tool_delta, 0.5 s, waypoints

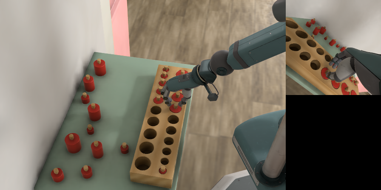R 92 971 825, -8 100 4, -97 -8 22, 22, tips 15 29 125, 24 65 125, 7 65 125. Base. Camera 1062, -1 75 66, 100 2 0

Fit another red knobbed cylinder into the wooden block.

R517602484500501497499t500499500i499500500m500500500 B500500500
